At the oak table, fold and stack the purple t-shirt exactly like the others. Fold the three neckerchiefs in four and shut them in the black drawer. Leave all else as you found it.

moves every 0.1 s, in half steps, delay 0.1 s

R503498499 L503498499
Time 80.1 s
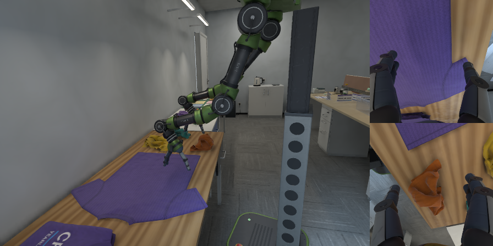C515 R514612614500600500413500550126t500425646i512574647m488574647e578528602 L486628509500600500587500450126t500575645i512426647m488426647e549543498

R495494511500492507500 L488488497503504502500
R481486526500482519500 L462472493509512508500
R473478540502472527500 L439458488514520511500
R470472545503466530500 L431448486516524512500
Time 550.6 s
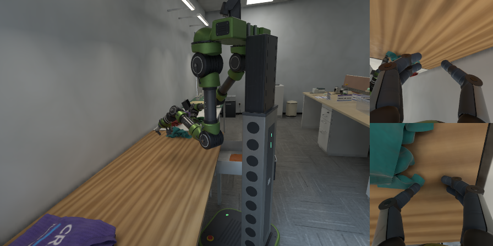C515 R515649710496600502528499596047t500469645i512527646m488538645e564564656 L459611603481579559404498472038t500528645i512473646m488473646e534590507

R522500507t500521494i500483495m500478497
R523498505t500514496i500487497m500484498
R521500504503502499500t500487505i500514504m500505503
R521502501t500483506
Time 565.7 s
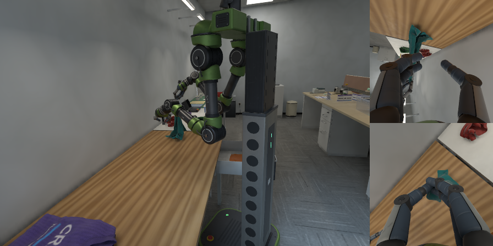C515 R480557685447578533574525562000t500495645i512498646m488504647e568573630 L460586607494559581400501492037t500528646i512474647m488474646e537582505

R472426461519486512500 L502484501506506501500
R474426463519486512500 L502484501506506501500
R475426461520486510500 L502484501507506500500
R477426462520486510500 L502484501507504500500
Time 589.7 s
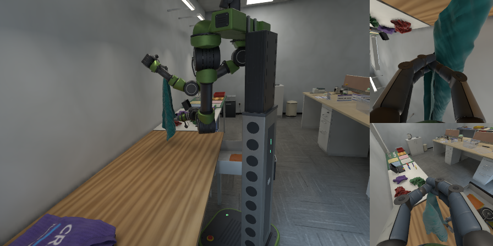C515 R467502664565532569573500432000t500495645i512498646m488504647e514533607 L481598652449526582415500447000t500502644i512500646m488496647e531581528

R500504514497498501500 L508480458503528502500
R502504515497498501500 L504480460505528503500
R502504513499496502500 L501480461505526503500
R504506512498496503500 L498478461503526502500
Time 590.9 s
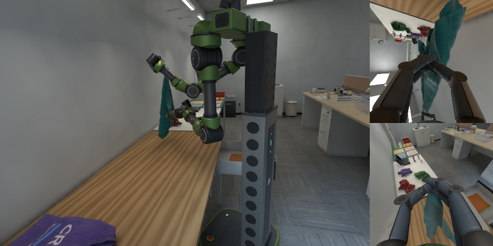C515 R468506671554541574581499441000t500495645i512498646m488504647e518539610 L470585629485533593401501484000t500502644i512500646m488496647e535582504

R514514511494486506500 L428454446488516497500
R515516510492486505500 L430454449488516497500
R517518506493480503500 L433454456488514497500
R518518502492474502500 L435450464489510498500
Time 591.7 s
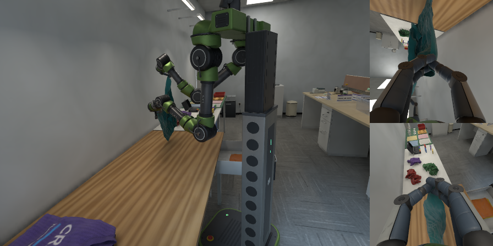C515 R472513673531549581594499465000t500495645i512498646m488504647e528551611 L446569615499545589400504497000t500502644i512500646m488496647e523582517

R526528485491466504500 L430442484489504498500
R525530483491466504500 L432442488489504498500
R525532483490466501500 L436444489488504500500
R526532481490466501500 L438446490488502500500
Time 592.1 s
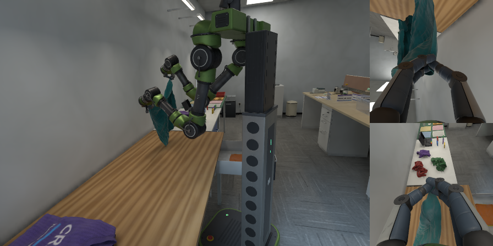C515 R475518670513554583599500485000t500495645i512498646m488504647e536559611 L433560612502550586400505499000t500502644i512500646m488496647e508578525

R526530481490466501500 L444448491488502500500
R524530480491464499500 L448450493488502500500
R524530480491464499500 L451452495488502500500
R524532477492464497500 L450454497488500500500
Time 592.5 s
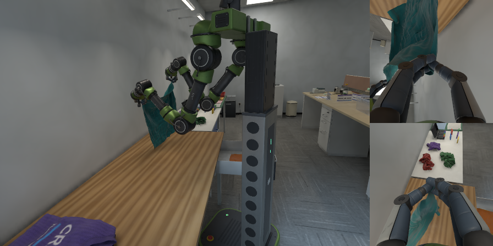C515 R479524667496559581600499506000t500495645i512498646m488504647e544565612 L423552611503556583400505500000t500502644i512500646m488496647e496572531

R525532478492466497500 L453454499489500498500
R525532475492466497500 L455454500489502498500
R526534474491466499500 L457456501490502501500
R527534472491466499500 L458456502490502501500
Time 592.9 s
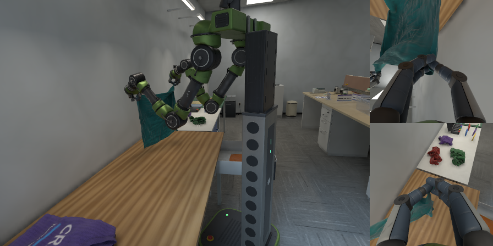C515 R482530663480562576596499527000t500495645i512498646m488504647e552570613 L415544610505561579400506501000t500502644i512500646m488496647e485565536

R527534472491466499500 L461458506490500501500
R527532472492466497500 L465462507490500501500
R520524479494476499500 L477474507493500500500
L491486504
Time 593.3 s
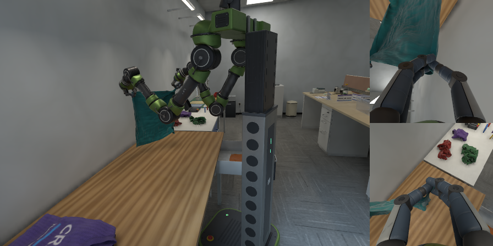C515 R485536658466566567589500545000t500495645i512498646m488504647e561574613 L408538611505566575400506501000t500502644i512500646m488496647e477559540

hold
hold
hold
hold
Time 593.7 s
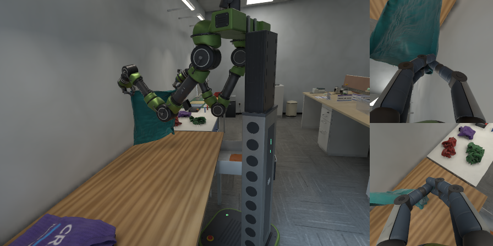C515 R486537657464567565588500548000t500495645i512498646m488504647e561574613 L407537612505567574400506501000t500502644i512500646m488496647e477558540

hold
hold
hold
hold
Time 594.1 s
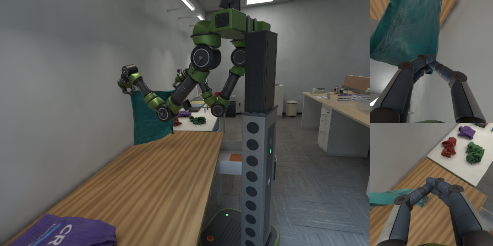C515 R486537657464567565588500548000t500495645i512498646m488504647e561574613 L407537612505567574400506501000t500502644i512500646m488496647e477558540

hold
hold
hold
hold
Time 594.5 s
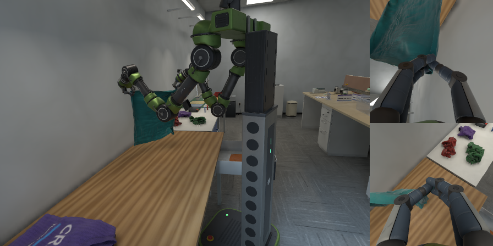C515 R486537657464567565588500548000t500495645i512498646m488504647e561574613 L407537612505567574400506501000t500502644i512500646m488496647e477558540

hold
hold
hold
hold
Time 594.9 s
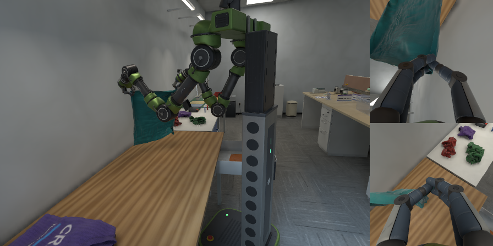C515 R486537657464567565588500548000t500495645i512498646m488504647e561574613 L407537612505567574400506501000t500502644i512500646m488496647e477558540

hold
hold
hold
hold
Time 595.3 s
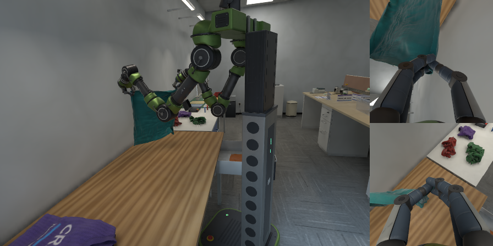C515 R486537657464567565588500548000t500495645i512498646m488504647e561574613 L407537612505567574400506501000t500502644i512500646m488496647e477558540

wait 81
R506518499 L502518497
R508540495500498500500 L501540494
R510556495 L501558494
R511558493 L503560492
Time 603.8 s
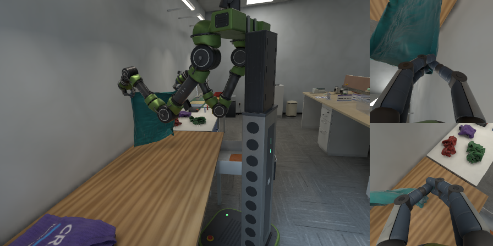C515 R487542657464567565587500549000t500495645i512498646m488504647e567577611 L407542611505567574400507501000t500502644i512500646m488496647e479561538

R517556484 L509558482
R520552472 L515554472
R522550464 L520550463
R524548461 L523548460497500501500
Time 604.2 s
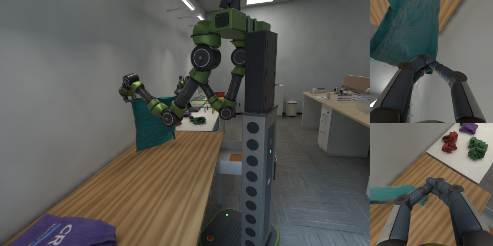C515 R489551653464567565587500549000t500495645i512498646m488504647e577580606 L408552607505567574400506501000t500502644i512500646m488496647e485566534

R526552458497500498500 L526550458
R527554456493500496500 L529552454494500501500
R529556454492500495500 L530554452494500501500
R530556452492500495500 L528556451493500500500
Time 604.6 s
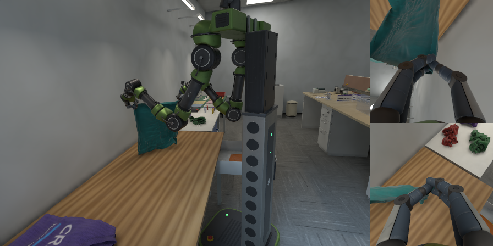C515 R493561646465569563587500549000t500495645i512498646m488504647e588582602 L413561600505568573400506501000t500502644i512500646m488496647e492571529

R531556451490500494500 L530556452493500500500
R531554451490500494500 L531556451492500502500
R530554452489500495500 L531556451492500502500
R530556452490498496500 L529556450492502502500
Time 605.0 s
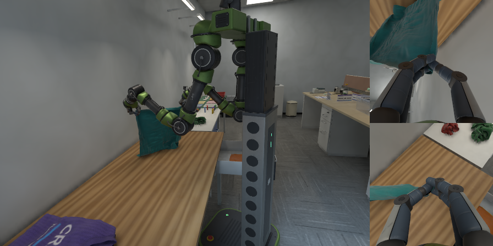C515 R498570637467574559587500549000t500495645i512498646m488504647e598582599 L417571591504572570400505501000t500502644i512500646m488496647e500576523

R530556452490498496500 L531556451
R530556452492500495500 L531556451494500501500
R530556452490500494500 L531556451493500500500
R528556451490500494500 L530554452492500502500
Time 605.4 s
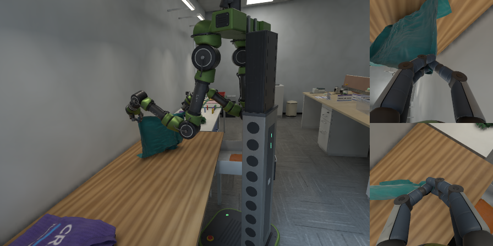C515 R503580629469578555587500549000t500495645i512498646m488504647e609582598 L422581583504574567400505501000t500502644i512500646m488496647e509579518

R528556451490500494500 L528556451492500502500
R530556452492500495500 L528556451492500502500
R530556452490500496500 L531556451
R530556452489500495500 L531556451493500500500
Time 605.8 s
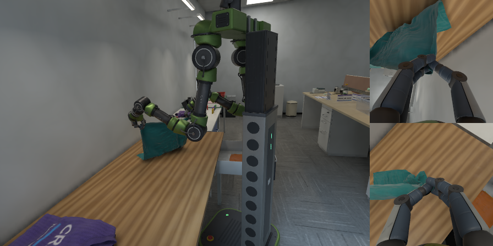C515 R507590621472582551587500549000t500495645i512498646m488504647e617580599 L427591575504577564400504501000t500502644i512500646m488496647e518581514

R530556452489500495500 L531556451492500502500
R528556451490500494500 L530556452492500502500
R530556452492500495500 L528556451493500503500
R530556452492498495500 L529556450494500501500
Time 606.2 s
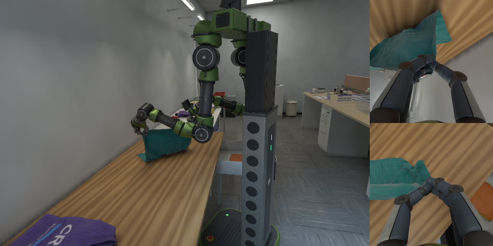C515 R512600612475585546587500549000t500495645i512498646m488504647e623578601 L431601566503580560400503501000t500502644i512500646m488496647e527582511

R530556452492498495500 L529556450493500503500
R529552454492500495500 L530554452492500502500
R520536468492500497500 L520536468
L512518484
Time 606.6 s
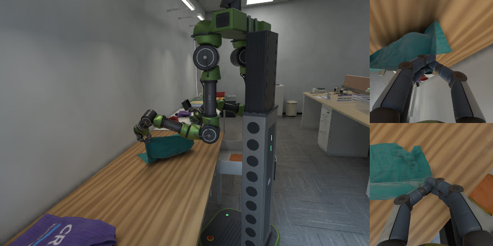C515 R516609605477588542587500549000t500495645i512498646m488504647e628577605 L436610558502582557400502501000t500502644i512500646m488496647e535582509

hold
R501502498
R501500498
hold
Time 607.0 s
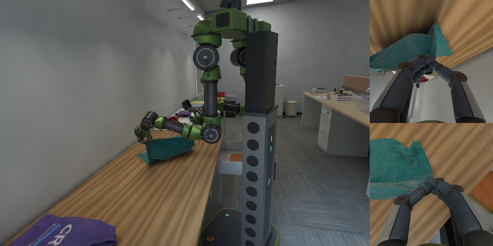C515 R516610604477588540587500549000t500495645i512498646m488504647e628577605 L436611558502582557400502501000t500502644i512500646m488496647e535582509

hold
L501498498
R500498500
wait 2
R501500498 L500498500
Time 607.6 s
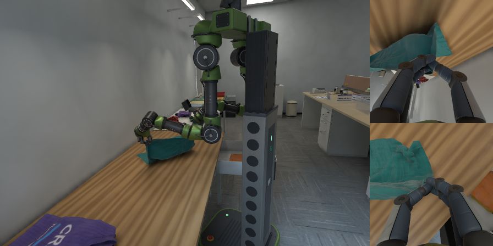C515 R516610604477588540587500549000t500495645i512498646m488504647e628577605 L436611558502582557400502501000t500502644i512500646m488496647e535582509

hold
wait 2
R491476518504500500500 L491476518503500499500
R481452538510500504500 L480452537506500499500
R472434553510500506500 L471434555508500498500
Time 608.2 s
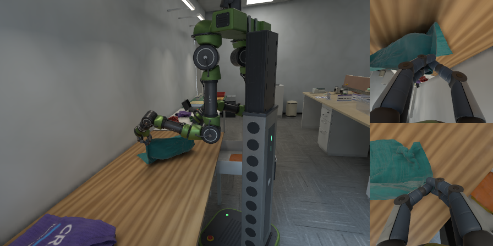C515 R515607607476587542587500549000t500495645i512498646m488504647e627577604 L434607560502581558400502501000t500502644i512500646m488496647e532582510

R469430558512500507500 L469430558510500499500
R469430558512500507500 L467430560510500499500
R469430558513502506500 L469428558510500499500
R471430558513502506500 L470428559508500498500
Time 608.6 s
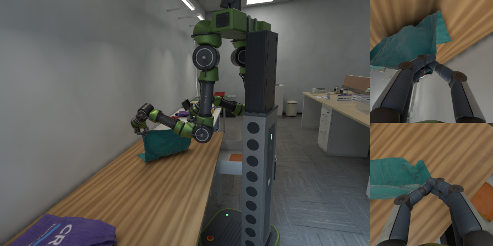C515 R509595617473583548587500549000t500495645i512498646m488504647e620579600 L429596571503578562400503501000t500502644i512500646m488496647e522582513

R469428558512500507500 L470428559508500498500
R470428556512500507500 L469428558508500498500
R469428558512500507500 L469428558510500499500
R471430558513500506500 L469428558510500499500
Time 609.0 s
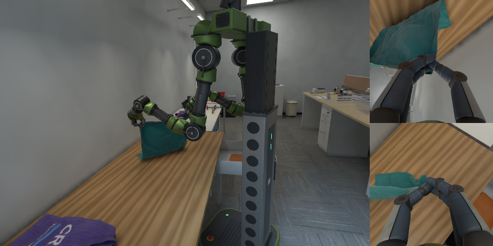C515 R503583627470579554587500549000t500495645i512498646m488504647e610581598 L423584581504575566400504501000t500502644i512500646m488496647e511580517

R470430559513500506500 L470428559510500499500
R471430558513500506500 L470428559508500498500
R470430556512502507500 L470428559508500498500
R471430558512502507500 L469428558508500498500
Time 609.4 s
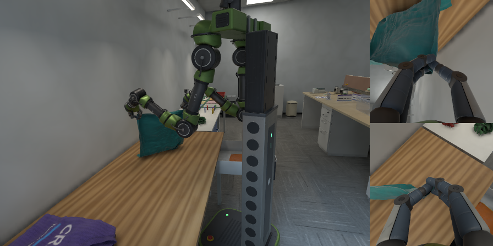C515 R498571637467574559587499549000t500495645i512498646m488504647e599582599 L417572591505572570400505501000t500502644i512500646m488496647e500576523

R470430556512500507500 L469428558510498499500
R470430559512500507500 L469428558510498499500
R470430559513500506500 L470430559510498499500
R469438561 L469436561
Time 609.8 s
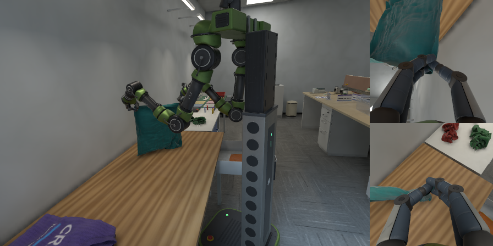C515 R492559647465568564587500549000t500495645i512498646m488504647e586582602 L412560602505568573400506501000t500502644i512500646m488496647e490570530

R466446562 L468444563503496499500
R467452564 L467450564502494501500
R467454564 L467454564500494500500
R467454564 L467454564502494501500
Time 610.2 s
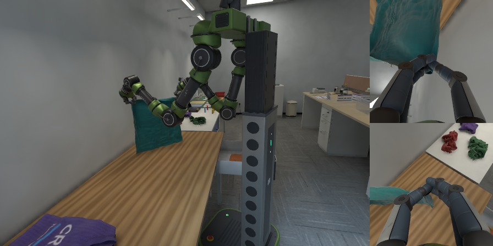C515 R486550658464567565587499549000t500495645i512498646m488504647e573579609 L406551613503567574400507498000t500502644i512500646m488496647e483563537

R467456564 L467454564500494500500
R465454563 L467454564500494500500
R467456564 L468454563500494500500
R467454564 L466454562502494501500
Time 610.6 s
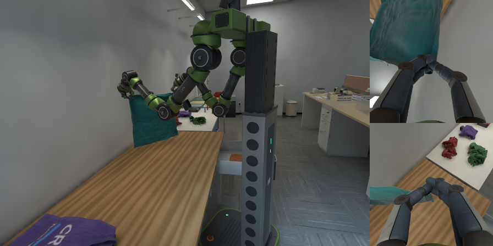C515 R480543669464567565587499548000t500495645i512498646m488504647e562574617 L399544624501567574400507495000t500502644i512500646m488496647e476555545

R469458561 L470456559502494501500
R479468541 L479468541
R490482520
L500494504
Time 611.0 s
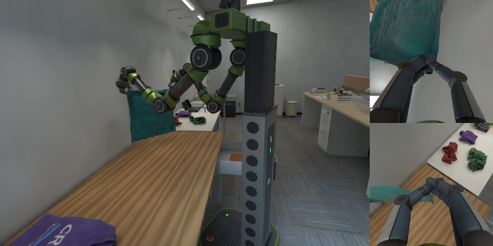C515 R475538678464567565587499549000t500495645i512498646m488504647e555569623 L395538632499566575400507493000t500502644i512500646m488496647e472548551

hold
hold
L501498498
hold
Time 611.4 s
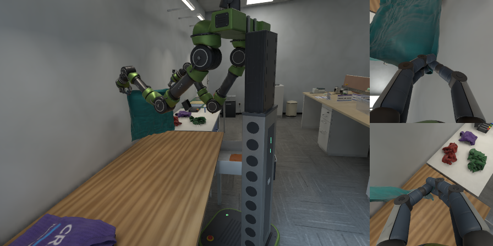C515 R475537678464567565587499549000t500495645i512498646m488504647e555569624 L395538632499566575400507493000t500502644i512500646m488496647e472548551

hold
hold
hold
hold
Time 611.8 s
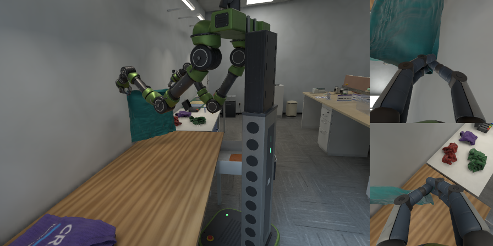C515 R475537678464567565587499548000t500495645i512498646m488504647e555569624 L395538632499566575400507493000t500502644i512500646m488496647e472548551

hold
L502498497
hold
hold
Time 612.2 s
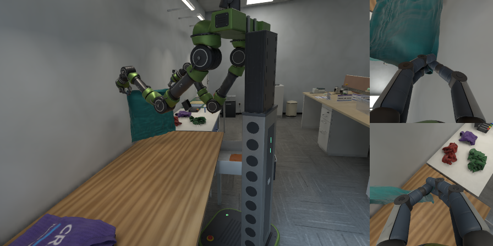C515 R475537678464567565587499549000t500495645i512498646m488504647e555569624 L395538632499566575400507493000t500502644i512500646m488496647e472548551

L504498498
hold
hold
hold
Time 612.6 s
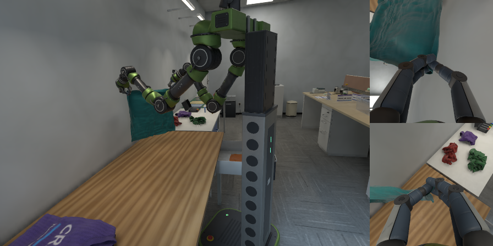C515 R475537678464567565587499548000t500495645i512498646m488504647e555569624 L395538632499566575400507493000t500502644i512500646m488496647e472548551

hold
hold
hold
hold
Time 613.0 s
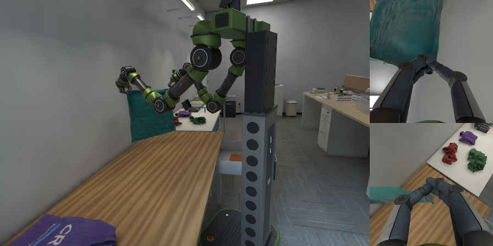C515 R475537678464567565587499548000t500495645i512498646m488504647e555569624 L395538632499566575400507493000t500502644i512500646m488496647e472548551

hold
hold
hold
hold
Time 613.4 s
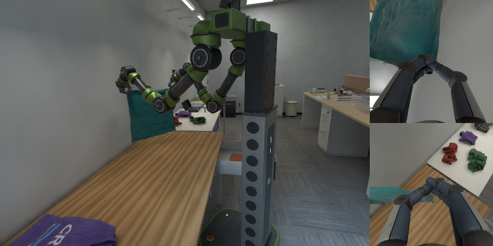C515 R475537678464567565587499548000t500495645i512498646m488504647e555569624 L395538632499566575400507493000t500502644i512500646m488496647e472548551

hold
hold
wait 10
R506522494499500502500 L504522493497498501500
R510546487 L508544486
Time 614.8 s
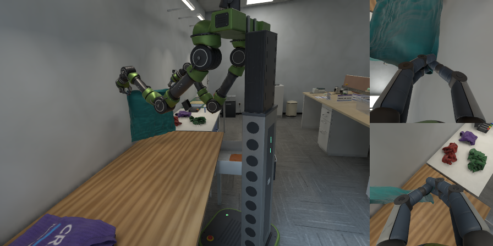C515 R475537678464567565587499548000t500495645i512498646m488504647e556570623 L395538632499566575400507493000t500502644i512500646m488496647e473549551

R514560481 L514560481
R517558473499500502500 L516558475
R520550468 L520550468500502500500
R524542461 L522542462500504500500
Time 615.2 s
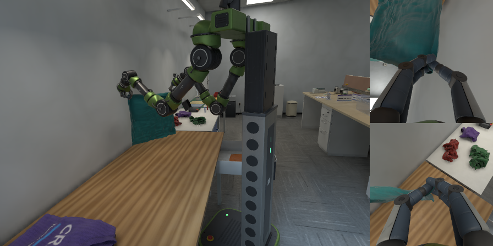C515 R477547674464567565587500548000t500495645i512498646m488504647e564575617 L397548629498567574401506492000t500502644i512500646m488496647e477555547

R527536453 L526536455500506500500
R531532446 L530532448500508500500
R534528441 L534528441500508500500
R536528438 L536528438500508500500
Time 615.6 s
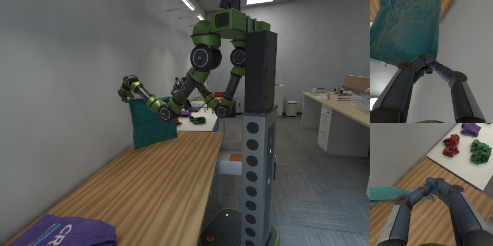C515 R482553667464567565587501548000t500495645i512498646m488504647e573578611 L401554621501567574400506495000t500502644i512500646m488496647e482561541

R539528437 L537528436500508500500
R536530438498500499500 L537530436500508500500
R535534439497500498500 L535534439497506501500
R534536441493500496500 L534536441496502500500
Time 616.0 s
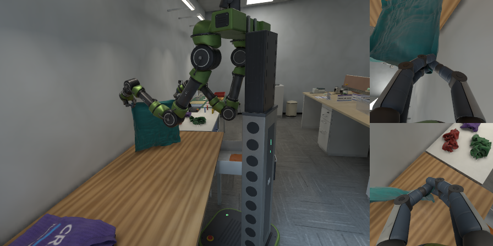C515 R487559656464567565587501548000t500495645i512498646m488504647e583581605 L407559610504567574400506500000t500502644i512500646m488496647e487568533

R535540444492500495500 L536540442493500500500
R535540444490500494500 L536542442493500500500
R535544444490500494500 L536544442492500502500
R534544441490500494500 L536544442493500500500
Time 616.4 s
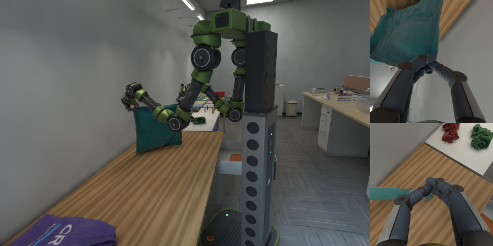C515 R493566646466571561588500548000t500495645i512498646m488504647e591582601 L412566600504570571400506500000t500502644i512500646m488496647e495573528

R533546443490500494500 L533544443492500502500
R534546446489500495500 L532546445493500500500
R532546449489500495500 L533546447492500502500
R532546449489500495500 L533546447
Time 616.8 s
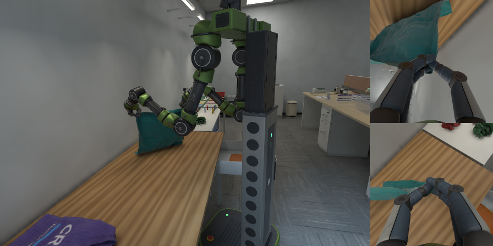C515 R498574636468576557588500548000t500495645i512498646m488504647e601582598 L418575590503573568400505499000t500502644i512500646m488496647e503577522

R529546450492500495500 L532546449494502501500
R529548450492498495500 L531548451494502501500
R529548450493498496500 L529548450493500500500
R530548452493500496500 L531548451493500500500
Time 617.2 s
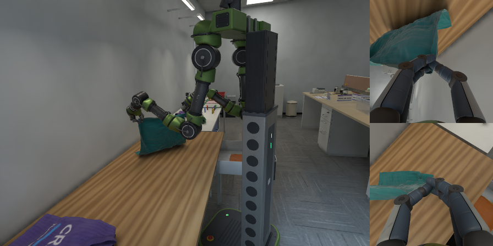C515 R503582628470580553587500549000t500495645i512498646m488504647e610581598 L423583582503575566400504500000t500502644i512500646m488496647e512580517

R530548452492500497500 L528548451494500501500
R529550454490500496500 L530550452494500501500
R529550454492500495500 L529550454494500501500
R527550456492500495500 L529550454494500501500
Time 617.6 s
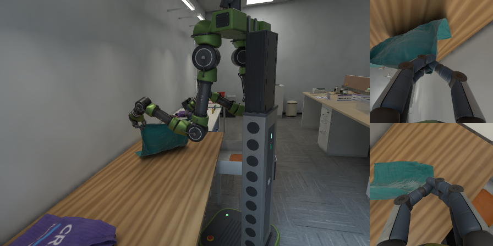C515 R508591620472583549587501549000t500495645i512498646m488504647e618580599 L428592573503578563400504499000t500502644i512500646m488496647e520582514

R527550456493500496500 L527550456493502503500
R527552456492500497500 L526550455493502503500
R526552458492500497500 L526550455494500501500
R526552458492500495500 L526552458493500500500
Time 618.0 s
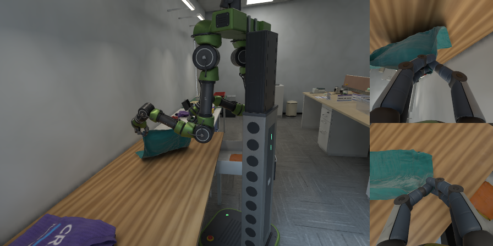C515 R512600612474585545588501548000t500495645i512498646m488504647e625578602 L432600566502580560400502500000t500502644i512500646m488496647e529582511

R523552460492500495500 L525554459493500500500
R522550462492500495500 L523550463
R517536473 L517536473496500502500
L510518485
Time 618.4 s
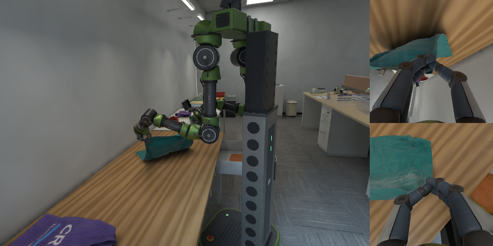C515 R516608605477588541588500548000t500495645i512498646m488504647e628577605 L436609559502582557400502500000t500502644i512500646m488496647e535582509

hold
hold
hold
hold
hold
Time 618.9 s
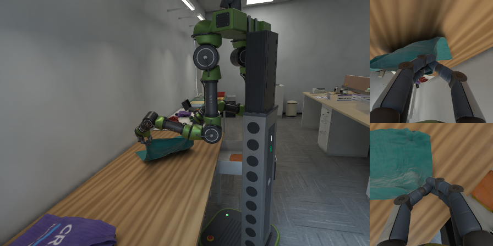C515 R516610604477588541588500548000t500495645i512498646m488504647e628577605 L436611558501582557400501500000t500502644i512500646m488496647e536582509

L502498501
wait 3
R503492495498498499500 L503492495500496500500
R505486492 L505484492501492498500
R507480488497496498500 L509478489501490498500
R508476486498496496500 L510478487500490500500
